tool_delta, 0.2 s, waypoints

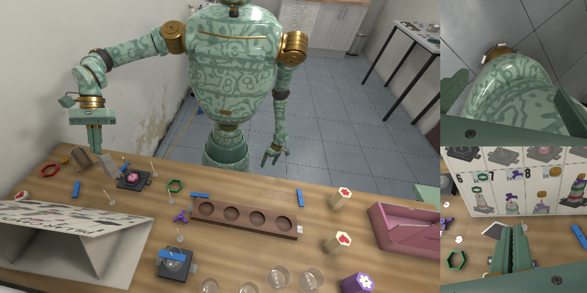R -364 460 419, 4 77 -64, -100 0 -6, 2. L 345 1049 844, -25 90 -35, -78 -40 -48, 110. Base. Camera 1522, 2 72 69, 100 -3 0

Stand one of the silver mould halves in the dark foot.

R499490502511500487498 L500500500499500500500 B500500500
